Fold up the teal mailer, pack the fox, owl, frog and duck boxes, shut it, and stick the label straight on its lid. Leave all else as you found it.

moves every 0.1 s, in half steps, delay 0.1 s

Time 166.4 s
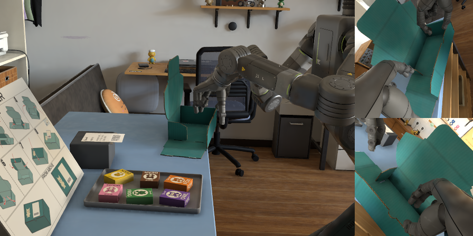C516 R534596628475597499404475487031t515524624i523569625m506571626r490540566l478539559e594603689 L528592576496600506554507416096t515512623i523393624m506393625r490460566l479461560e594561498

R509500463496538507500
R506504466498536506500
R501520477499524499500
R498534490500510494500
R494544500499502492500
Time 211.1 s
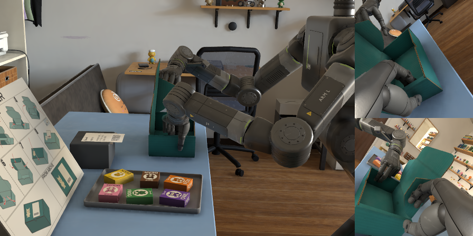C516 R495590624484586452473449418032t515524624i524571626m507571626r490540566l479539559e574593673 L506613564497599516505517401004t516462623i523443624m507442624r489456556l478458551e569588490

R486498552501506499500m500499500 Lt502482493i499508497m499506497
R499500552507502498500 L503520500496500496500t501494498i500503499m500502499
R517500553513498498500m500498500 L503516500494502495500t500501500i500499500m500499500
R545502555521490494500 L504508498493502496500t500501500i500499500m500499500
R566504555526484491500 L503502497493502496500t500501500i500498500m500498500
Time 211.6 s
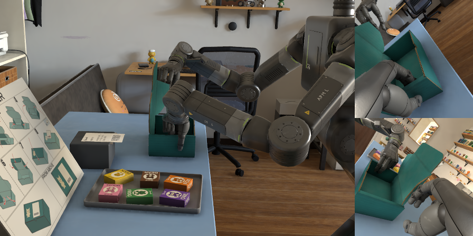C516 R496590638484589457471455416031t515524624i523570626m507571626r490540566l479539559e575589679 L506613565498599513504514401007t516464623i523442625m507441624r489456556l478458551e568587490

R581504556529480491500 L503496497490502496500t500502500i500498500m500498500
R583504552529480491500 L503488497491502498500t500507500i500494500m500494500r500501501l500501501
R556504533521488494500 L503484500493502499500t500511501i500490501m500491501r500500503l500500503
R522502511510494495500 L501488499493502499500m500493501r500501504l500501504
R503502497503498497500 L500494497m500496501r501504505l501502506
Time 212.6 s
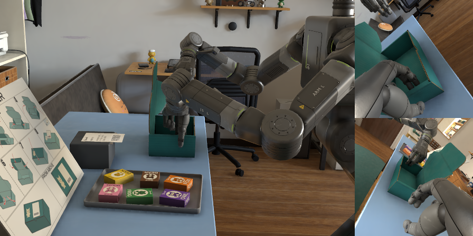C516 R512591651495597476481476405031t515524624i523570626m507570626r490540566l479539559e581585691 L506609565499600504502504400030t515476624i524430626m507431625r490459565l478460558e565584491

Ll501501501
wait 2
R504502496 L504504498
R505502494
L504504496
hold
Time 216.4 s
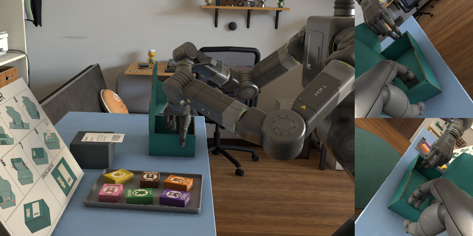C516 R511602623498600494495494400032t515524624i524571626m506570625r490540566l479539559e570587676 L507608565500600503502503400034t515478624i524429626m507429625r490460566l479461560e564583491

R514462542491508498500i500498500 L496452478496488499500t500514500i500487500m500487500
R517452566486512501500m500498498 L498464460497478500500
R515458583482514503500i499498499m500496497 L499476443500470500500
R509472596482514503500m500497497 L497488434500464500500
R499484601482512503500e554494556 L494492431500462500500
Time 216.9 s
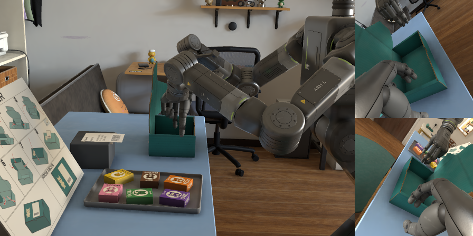C516 R513593636497599485487485402032t515524624i524570626m506572627r490540566l479539559e576586685 L505597558500600500515500401068t515495624i524412626m507411625r490460566l479461560e564579486

R493492577486508501500 L493494432501462499500
R497498537 L494496431501462499500
R500502506 L497502431500462500500
L501506432500460500500
L504510435500462500500
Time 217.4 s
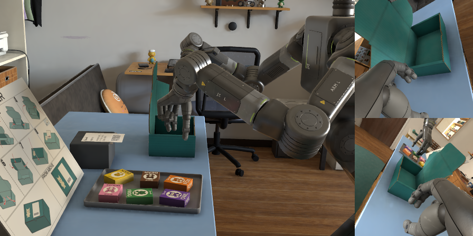C516 R512591651495597475481475405032t515524624i523570625m506570625r490540566l479539559e582585691 L504595541500600500547500412069t515496624i524411626m507411625r490460566l479461560e573577475

L506512439500462500500
L505514440500462500500
L506516439501462499500
L506516436501462499500
L506516436500462500500
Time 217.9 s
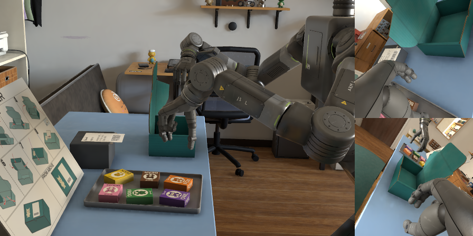C516 R512591651495597476481475405032t515524624i523570625m506570625r490540566l479539559e582585691 L504597526500600500575500433069t515496624i524411626m507411625r490460566l479461560e585576466

L506518439500462500500
L506520444500464500500
L506530454500472500500
L505542464500480497500
L503540479500488497500
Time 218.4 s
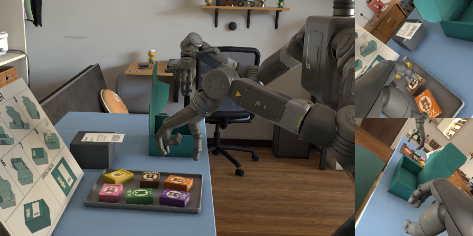C516 R512591651495597476482475405032t515524624i523570625m506570625r490540566l479539559e582585691 L505601512500600500592500460069t515496624i524411626m507411625r490460566l479461560e594574460

L502524489
hold
hold
L503506497
L501524496500500500500
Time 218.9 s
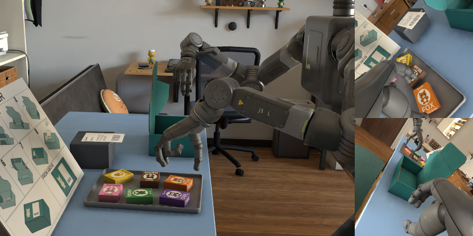C516 R512591651495597476481475405032t515524624i523570625m506570625r490540566l479539559e582585691 L506605510501600500594499465069t515496624i524411626m507411625r490460566l479461560e596574460

L500544494
L501552496500500500500
L502548494
L501542496
L503536497500500500500t500497500i500502500m500503500
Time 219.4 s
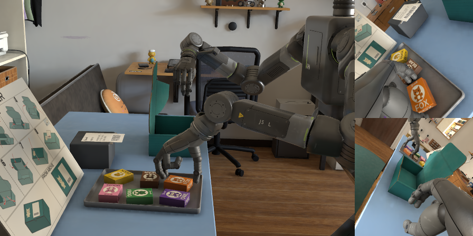C516 R512591651495597476481475405032t515524624i523570625m506570625r490540566l479539559e582585691 L505614509500600500594500466069t515496624i524411626m507411625r490460566l479461560e598577461

L500522500t500494500i500504500m500505500
L500512497
Lt500495500i500504500m500505500
Lt500495500i500504500m500501500
Lt500501500i500504500
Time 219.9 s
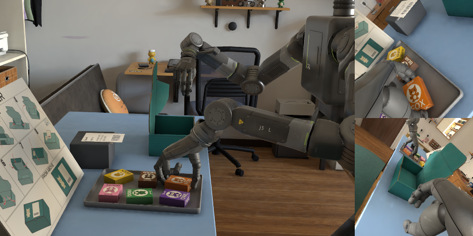C516 R512591651495597476481475405032t515524624i523570625m506570625r490540566l479539559e582585691 L505618509500600500594500466060t515491624i524416626m507416625r490460566l479461560e598578462

L500504497t500497500i500501500m499502500
Lt500492500i499502500m499504500r500500498l500500498
Lt500490500i499502500r500500497l501500497
Lt500490499i500504499m500504499r500500497
L501490499m500505499r500500497l501500497
L501464501r500500497
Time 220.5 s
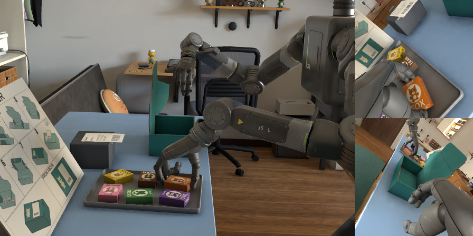C516 R512591651495597476482475405032t515524624i523570625m506570625r490540566l479539559e582585691 L505618509500600500594500466058t515489625i523416625m506416625r490460564l479461557e598578462

L499442513500498500500i500504500r500500497l500500498
L499440534500496500500r500500497l500500498
L498448560500494500500
L496458580501492499500r500499497l500499498
L494462591501492499500
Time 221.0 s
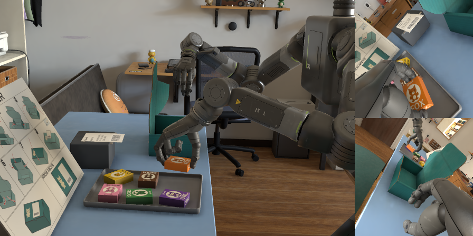C516 R512591651495597476482475405032t515524624i523570625m506570625r490540566l479539559e582585691 L505605516500600499595500468057t515489624i524417625m506417625r490460559l479461554e593577463

L493466598500492500500
L495472602500490500500i499504500r499499499l500499499
L496480601501490501500
L498490602501490501500
L497498604501490499500r500499499l500499499
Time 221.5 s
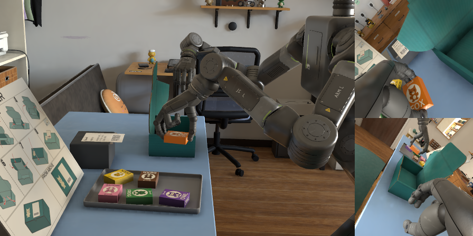C516 R512591651495597476481475405032t515524624i523570625m506570625r490540566l479539559e582585691 L503596542500600500597500477057t515489624i523417625m506417625r490459557l478459552e576583478

L497504606501490499500
L497506606500490500500
L498506605500490500500
L498504605500490500500
L497506606500490500500e443484631
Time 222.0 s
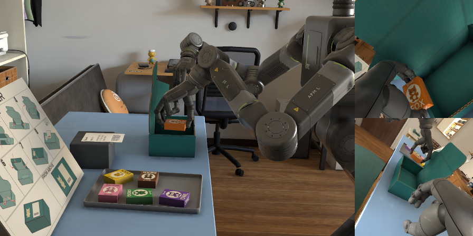C516 R512591651495597476481475405032t515524624i523570625m506570625r490540566l479539559e582585691 L502596569500600500599500486057t515489624i523417625m506417625r490458556l478458551e562587500

L498506608501490501500e441464618
L498506605501488501500e439444611
L497506604500488500500e449448621
L498504578500492500500e469466614
L501502541503496500500e485482583
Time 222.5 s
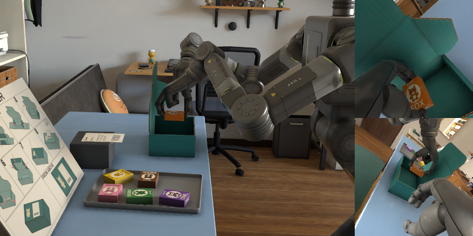C516 R512591651495597476481475405032t515524624i523570625m506570625r490540566l479539559e582585691 L501597597499600499600500496057t515489624i523417625m506417625r490458556l478458551e551580521

L502502507
hold
hold
hold
hold
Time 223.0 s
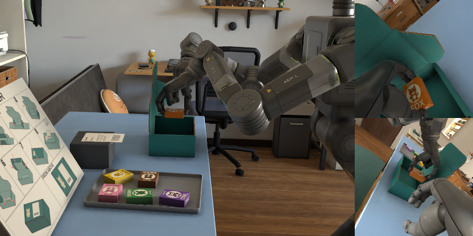C516 R512591651495597476482475405032t515524624i523570625m506570625r490540566l479539559e582585691 L501597602499600500600501498057t515489624i523417625m506417625r490458556l478458551e550579526

L501530499
L501556499
L501572496
L501568496
L503562497500498497500
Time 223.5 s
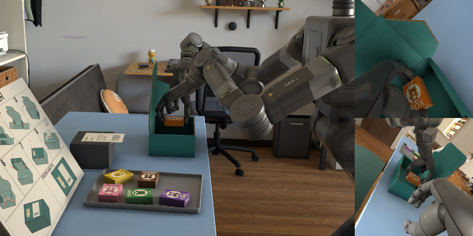C516 R512591651495597476481475405032t515524624i523570625m506570625r490540566l479539559e582585691 L501605603500600500600500497057t515489624i523417625m506417625r490458556l478458551e553583525

L501554499
L501542499
L503532497t500494500i500503500m500504499
L503518497t500498500i500501500m500501500
Lt500501500i500499500m500499500
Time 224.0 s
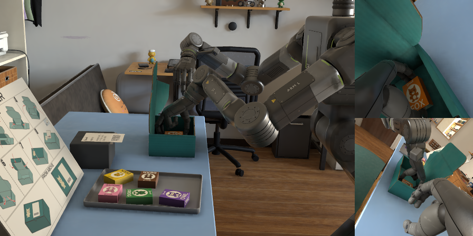C516 R512591651495597476481475405032t515524624i523570625m506570625r490540566l479539559e582585691 L501617603501600500600499498057t515489624i523417625m506417625r490458556l478458551e556587525

L503504497t500501500i500498500m500498500
Lt500501500i500498500m500498500
Lt500502500i500497500m500497500
Lt500506500i500495500m500495500r500501501l500501501
Lt500505500i500496500m500495500r500503503l500500503
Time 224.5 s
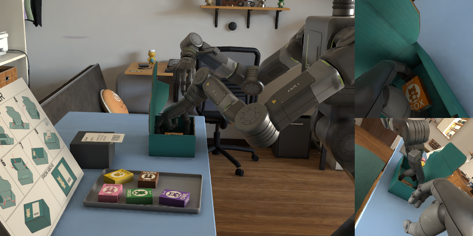C516 R512591651495597476481475405032t515524624i523570625m506570625r490540566l479539559e582585691 L501618603501600500600499498062t515492624i523414625m506414625r490458556l478458551e556588525

Lr500501506l500501504
Lr500501505l501503504
Lm500501500l501502504
Lm500501500r500500502l501501504
Lr500500502
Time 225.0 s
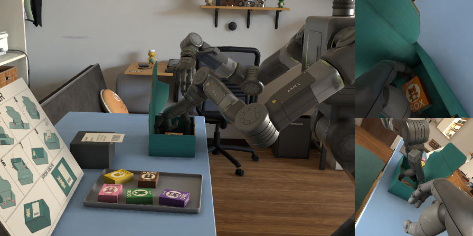C516 R512591651495597476481475405032t515524624i523570625m506570625r490540566l479539559e582585691 L501618603501600500600499498071t515496624i523410625m506410625r490460562l479461556e556588525

Lr500500502
Lr500500502l500500501
hold
L500482497r500500501
L500446497e473466543
L502420494
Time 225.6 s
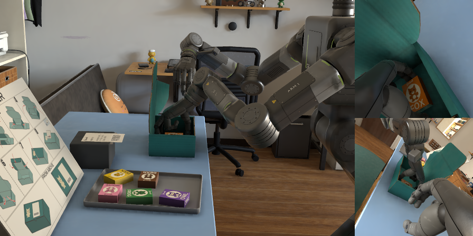C516 R512591651495597476481475405032t515524624i523570625m506570625r490540566l479539559e582585691 L501617603501600500600499498071t515497624i523410625m506410625r490460565l479461560e556587525

L501414487
L502428470500502500500
L502448446500504500500e480468498
L502472419500506500500e483466461
L501486397501506499500e494472441
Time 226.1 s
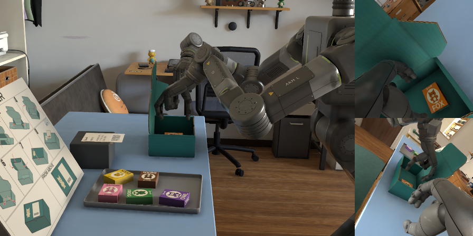C516 R512591651495597476481475405032t515524624i523570625m506570625r490540566l479539559e582585691 L501599598500600499600500497071t515497624i523410625m506411625r490460566l479461560e551580521

L503496388501508499500e505484437
L503500385501508499500e515492438
L503500385500508500500
L501500387500508500500
L503502385500508500500
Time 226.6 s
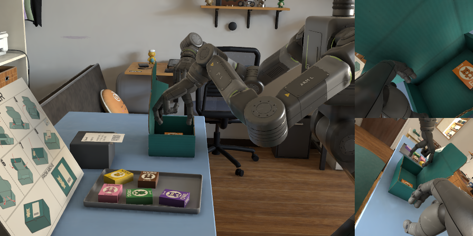C516 R512591651495597476482475405032t515524624i523570625m506570625r490540566l479539559e582585691 L501596571500600500600500490071t515497624i523410625m506411625r490460566l479461560e557577495

L501502384501508499500
L501502384501508499500
L503504382501508499500
L504508386500508500500
L504510386500508500500
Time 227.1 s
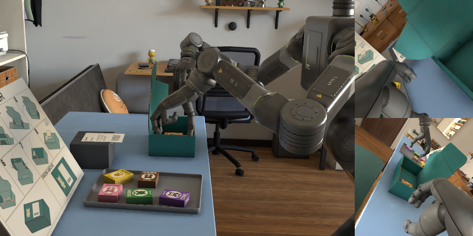C516 R512591651495597476481475405032t515524624i523570625m506570625r490540566l479539559e582585691 L501595542500600500599500483071t515497624i523410625m506411625r490460566l479461560e573573473

L506514385499508499500
L506514385500506497500
L506516385501508499500
L504516386500508500500
L506518388500508500500
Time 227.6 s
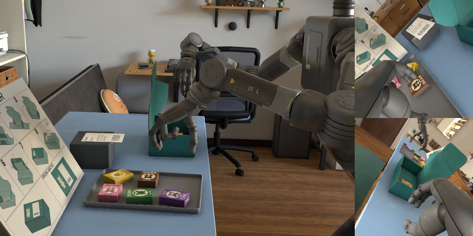C516 R512591651495597476481475405032t515524624i523570625m506570625r490540566l479539559e582585691 L502597514501600500597499477071t515497624i523410625m506411625r490460566l479461560e589564458

L506518393500508500500
L504528410
L504540435501504499500
L503540460501504499500
L502526483
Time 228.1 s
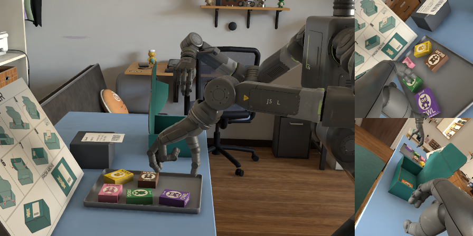C516 R512591651495597476482475405032t515524624i523570625m506570625r490540566l479539559e582585691 L503603490500600500596500472071t515497624i523410625m506411625r490460566l479461560e599557452

hold
L501504499
hold
L501506496
L501524496
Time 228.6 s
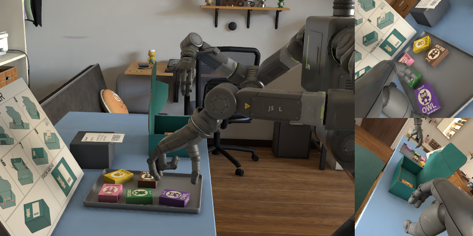C516 R512591651495597476481475405032t515524624i523570625m506570625r490540566l479539559e582585691 L503605488500600500596500471071t515497624i523410625m506411625r490460566l479461560e600558452

L501544496
L503552497
L503548497500502500500
L503542497
L501534496t500496500i500504500m500503500
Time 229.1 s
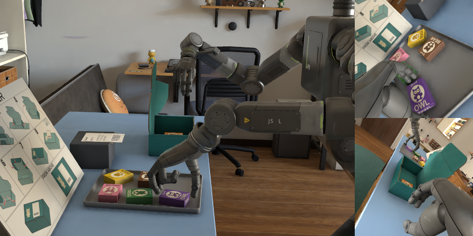C516 R512591651495597476481475405032t515524624i523570625m506570625r490540566l479539559e582585691 L503615488500600500596500471071t515497624i523410625m506411625r490460566l479461560e600560453

L500522497t500494500i500506500m500505500
L499512499t500494500i500506500m500505500
Lt500495500i500505500m500505500
Lt500495500i500505500m500505500
Lt500500501i500501500m500501500
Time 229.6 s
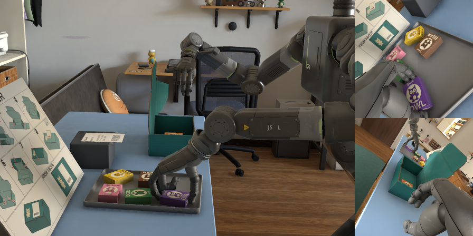C516 R512591651495597476481475405032t515524624i523570625m506570625r490540566l479539559e582585691 L503618488500600499596500471059t515491624i523417625m506416625r490460566l479461560e600562453

Lt500495500i500502500m500501500
Lt501490500i500503500m500503500r500500498l501500498
Li500504500r500500497
Lt501490499i500505500m500504499r500500497l501500497
L500488497t500491499m500505499r500500497
L499462501r500500497l501500497
L500444516500500500500r500500497
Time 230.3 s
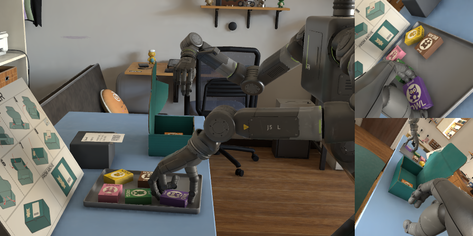C516 R512591651495597476482475405032t515524624i523570625m506570625r490540566l479539559e582585691 L503617488500600499596500471057t515489624i524417625m506417625r490460562l479461557e600562453

L501444538501498499500
L501454562501496499500r500499497l500500498
L498468584500494500500
L498476599500492500500
L497480604501492499500t501491500r499499499l500499499
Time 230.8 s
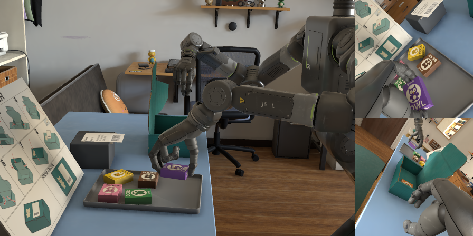C516 R512591651495597476481475405032t515524624i523570625m506570625r490540566l479539559e582585691 L503604501500600499596500474057t515490624i524417625m506417625r491460558l479461553e596561454

L497480606501492499500
L498480608500492500500
L498480608500492500500m500504500r500499499l500499499
L498482605501492499500
L498488605501492499500
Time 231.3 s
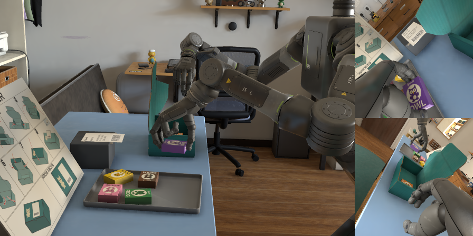C516 R512591651495597476481475405032t515524624i523570625m506570625r490540566l479539559e582585691 L502598528500600499598500481057t515490625i524417625m506417625r490459557l479460552e581571465

L498494608500492500500r500498499l500499499
L500500609500492500500
L500502609501490501500e411516622
L500506606501490501500e419510625
L498508608500490500500e425506634
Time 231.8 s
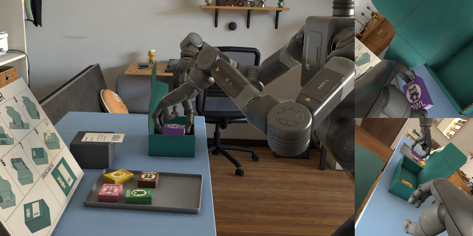C516 R512591651495597476481475405032t515524624i523570625m506570625r490540566l479539559e582585691 L501595556500600500599500489057t515490625i524417625m506417625r490457556l478458551e565578485

L500508609501492499500e432504640
L500506609500490500500e441498643
L501506584500492500500
L500504543
L500504506
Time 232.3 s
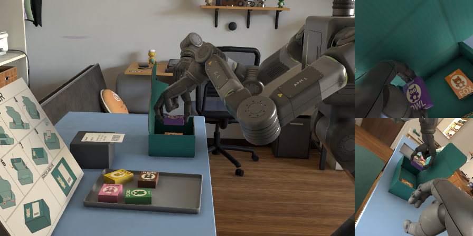C516 R512591651495597476481475405032t515524624i523570625m506570625r490540566l479539559e582585691 L501596583500600499600500497057t515490625i524417625m506417625r490457556l478458551e553579508

hold
hold
hold
hold
L501530499
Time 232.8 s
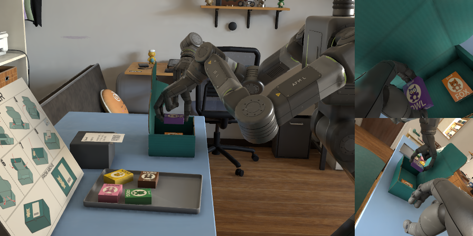C516 R512591651495597476482475405032t515524624i523570625m506570625r490540566l479539559e582585691 L501596584500600499600500498057t515490625i524417625m506417625r490457556l478458551e553579510

L500558497
L501574496503498500500
L500570497
L501564499
L500554497
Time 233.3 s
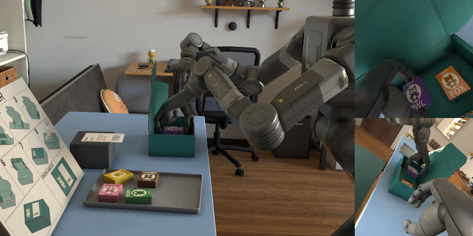C516 R512591651495597476481475405032t515524624i523570625m506570625r490540566l479539559e582585691 L501609585500600500600500498057t515490625i524417625m506417625r490457556l478458551e557585509

L501542496
L503532497t500493500i499504500m500503500
L501520496t500498500i500501500m500501500
Lt500501500i500499500m500499500
Lt500501500i500498500
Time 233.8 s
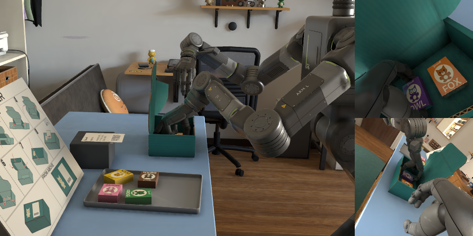C516 R512591651495597476481475405032t515524624i523570625m506570625r490540566l479539559e582585691 L500618585500600500600500498058t515490625i524417625m506417626r490457556l478458551e560588508

Lt500501500i500498500m500498500
Lt500502500i500497500m500497500
Lt500505500i500495500m500494500r500501501l500501501
Lm500493500r500501502
Lt500503500i500497500m500494500r500502506l501502505
Lm500496500r500501504l501501504
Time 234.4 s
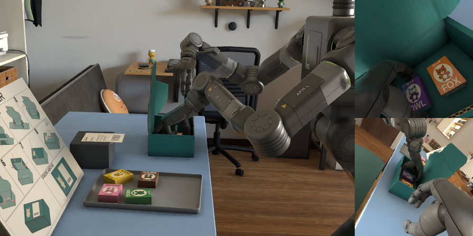C516 R512591651495597476481475405032t515524624i523570625m506570625r490540566l479539559e582585691 L500618585500600500600500498069t515496625i524411625m507411625r490458557l478459551e560588508

Lr500501506l501502504
Lr500501505l501501503
hold
Lm499500500l500500502
Lr500500501
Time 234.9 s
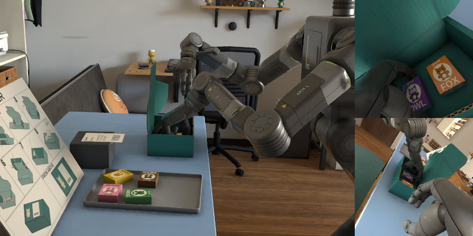C516 R512591651495597476482475405032t515524624i523570625m506570625r490540566l479539559e582585691 L500618585500600500600500498072t515497625i524410625m507408625r490460565l479461558e560588508

Lm500501500l500500501
L503486497m500502500l500499501e477486538
L503450497e466472542
L500420494e459462541
L501412490500504500500
L501426477499510501500t500496500i500505500m500505500
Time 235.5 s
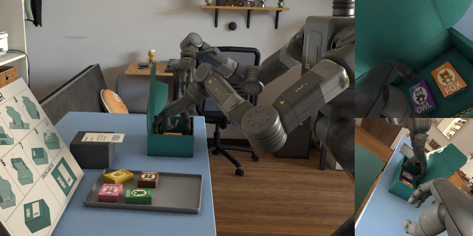C516 R512591651495597476481475405032t515524624i523570625m506570625r490540566l479539559e582585691 L500609585500600501600500498072t515497625i524410625m506410625r490460566l478461559e557584508

L502448456497518503500
L502470435495526503500t500496500i500505500m500505500
L501486418495534503500t500496500i500505500m500505500
L502496411496538504500t500496500
L503502409496538504500t500496500
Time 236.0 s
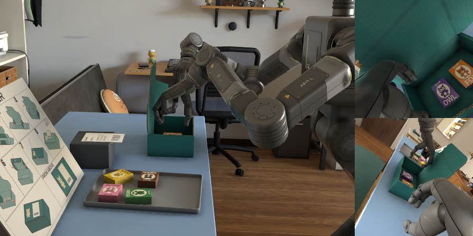C516 R512591651495597476481475405032t515524624i523570625m506570625r490540566l479539559e582585691 L500596573497600497598503480061t515492625i524416625m506416625r490460566l478461559e558578496

L503500409495540506500t500499500
L502500411493540505500t500494500i500503500m500504500r500500498l501500499
L499500408493540505500t500500499i500501500m501500500r499500500l501500500
L496502408493540505500t500499500i500499500r500500501
L491506404493540505500t500501500m500499500r500500501l500500501
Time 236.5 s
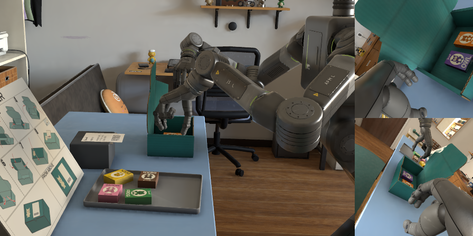C516 R512591651495597476481475405032t515524624i523570625m506570625r490540566l479539559e582585691 L500595551491599494585505448051t515486624i524420625m506420625r490460565l479461559e571572474

L483508405496540504500i500499500
L476510404496540504500
L471512403493540505500
L470512404493540505500
L468512403493542505500
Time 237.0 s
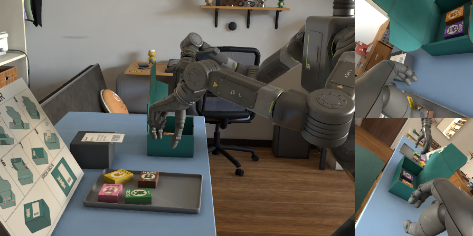C516 R512591651495597476481475405032t515524624i523570625m506570625r490540566l479539559e582585691 L495596527484598493562505422054t515488624i524419625m506419625r490460566l479461560e580565463

L467512401493542505500
L468512403492540506500
L467514404492540506500
L467516407493538505500
L471524418493534505500
